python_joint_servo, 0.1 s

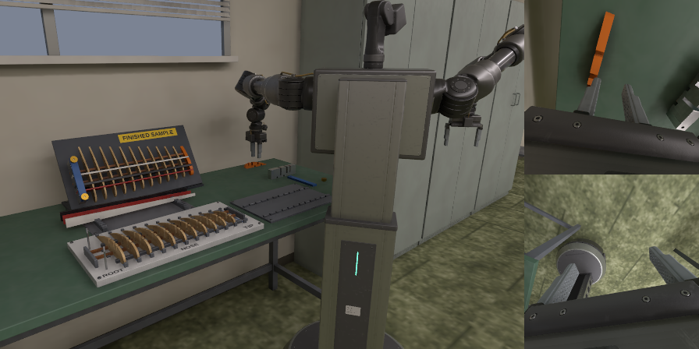R joints -49 139 31 110 -53 19 142, 493 -386 1028, 0 0 -100, 13 -99 0, 110. L joints 94 45 -125 56 -64 21 -105, 578 543 891, -1 -1 -100, -50 -87 1, 34. Torso joints 772. Base. Camera -1281 3 1383, 92 25 -29, 26 -96 0
right.servo_j([-0.853, 2.434, 0.535, 1.917, -0.921, 0.329, 2.479])
right.gripper.move(0.110)
left.servo_j([1.639, 0.782, -2.188, 0.973, -1.123, 0.362, -1.840])
left.gripper.move(0.034)
torso.move(0.772)
base.move(0.000, 0.000, 0.000)

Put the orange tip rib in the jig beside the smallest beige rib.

right.servo_j([-0.851, 2.434, 0.535, 1.918, -0.922, 0.330, 2.479])
left.servo_j([1.584, 0.656, -2.249, 0.692, -1.122, 0.504, -1.999])
base.move(0.000, 0.000, -0.001)
